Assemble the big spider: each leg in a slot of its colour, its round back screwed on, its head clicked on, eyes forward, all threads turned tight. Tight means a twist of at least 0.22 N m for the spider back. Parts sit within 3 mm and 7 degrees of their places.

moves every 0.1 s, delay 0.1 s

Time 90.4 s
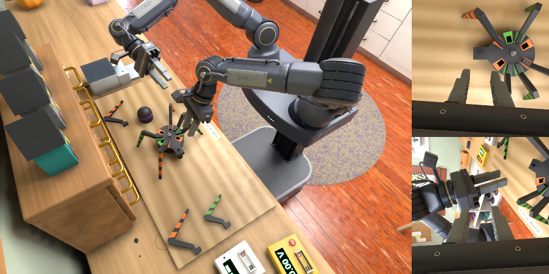C555 R474645400567535434460591508032e493604490 L488670370467591476449504586030e578594357

R514500462 L496498442492484509500e506505490
R509500476 L496499443491485509500e503506491
R504500491 L497502443491484509500e499509491
L497508443492484510500e495513489
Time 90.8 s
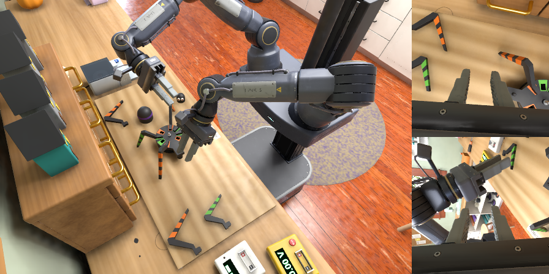C555 R479645385567535434460591508032e493604482 L486670345463583458430505572030e581595355

L498515446492485509500e491517488
L499525449493486508500
R501501502 L498536456494488507500
L499538465494490506500
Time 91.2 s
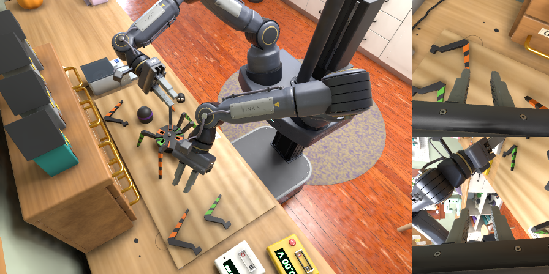C555 R479645385566535434460591508032e494604482 L485680320464572441415502553030e576601352

L500532476495493505500
L500522486497496503500
L500510495
hold
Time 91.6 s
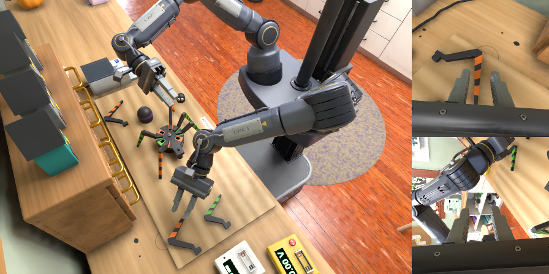C555 R479645385566535434460591508032e494604482 L484689312465568435412500547030e572606350

hold
hold
L501501502
L501502501
L500508498500499500500
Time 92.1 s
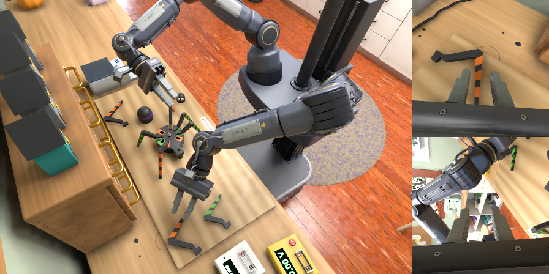C555 R479645385566535434460591508032e494604482 L484690312465568435412500547030e572606350

L498515494
L497521492499499501500e490525489
L497521492
L498517494
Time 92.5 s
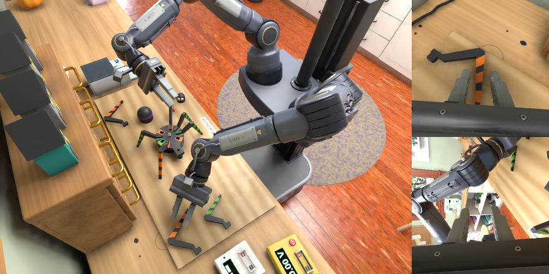C555 R479645385566535434460591508032e494604482 L483698308466567434411500546030e569612348

L499512498
L500507500
hold
hold
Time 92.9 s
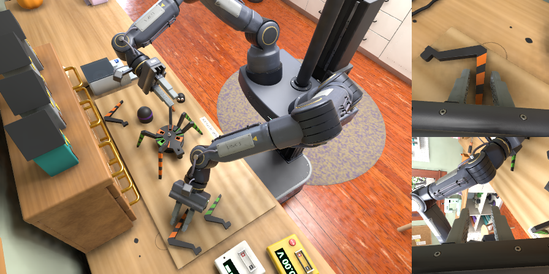C555 R479645385566535434460591508032e494604483 L482700307466567434411500546030e568614347

hold
hold
hold
L501499502
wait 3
L501500501500500500470
hold
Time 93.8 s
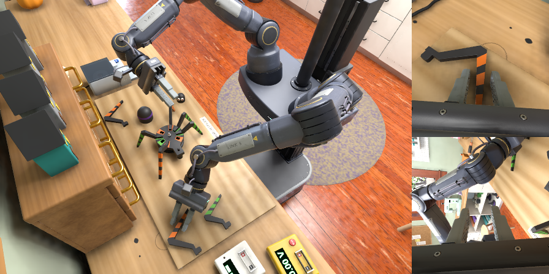C555 R479645385566535434460591508032e494604482 L482700307466567434411500546030e568614347

hold
hold
hold
hold
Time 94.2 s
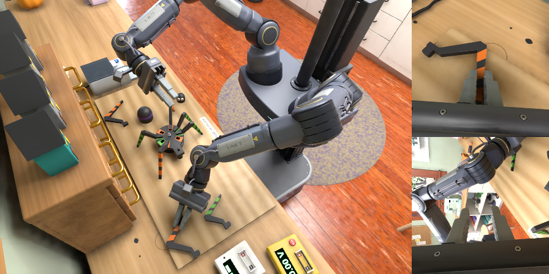C555 R479645385566535434460591508032e494604482 L482700307466567434411499546009e568614347

R501501502 L501494502
L501483503
R501501502499500501500 L501472510499502501500
R501501503 L503466521499507503500
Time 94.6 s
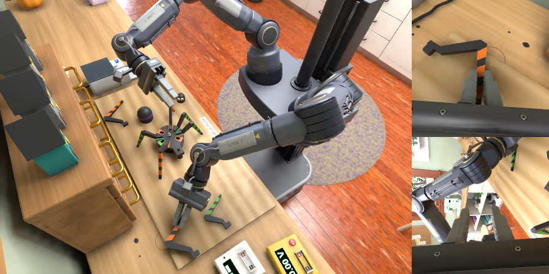C555 R479645385566535434460591507032e494604483 L483694308465567434412499547009e570610349

L505466534498513505500
R501501502500500500500 L507471545497517507500e525480500
L508476551497518507500e525483499
L508476553497519508500e526485500
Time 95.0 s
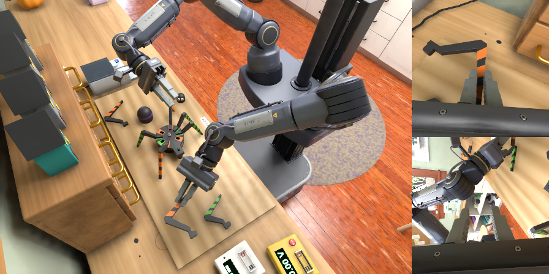C555 R479645385566535434459591507032e493604482 L485681325445560442424494565009e581598351

L508477552498520508500
L509476553498520508500
L509476552497519507500
L508476553497519507500
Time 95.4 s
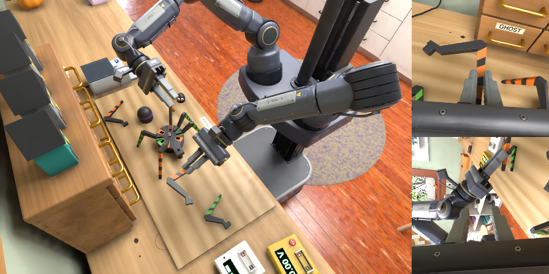C555 R479645385566535434459591507032e493604482 L489670346425551458446489584009e592591353

L509476555497520508500
L509476554497520508500
L509476554497520508500
L510475555497520508500e518502492
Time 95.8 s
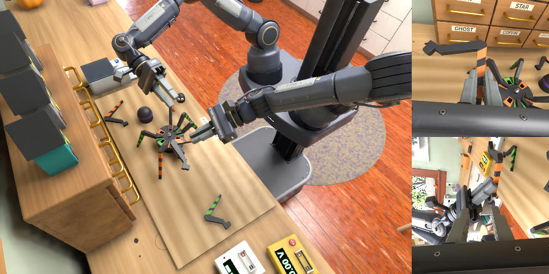C555 R479645385566535434459591507032e493604482 L493660368410540481474489596009e601587355

L509478549498517507500e515509485
L507482540498514506500e512514480
L504488526499509504500e507515481
L502494513e504512486
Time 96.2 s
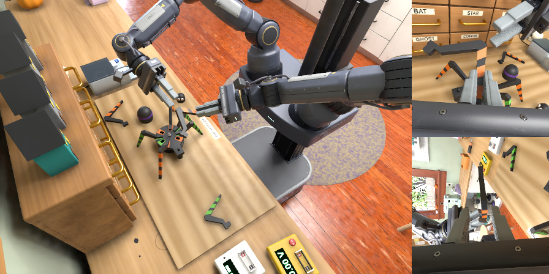C555 R479645385566535434459591507032e493604482 L496652384405532498495490599009e606589352

L500499505500501501500e501509490
Le500507492
hold
hold
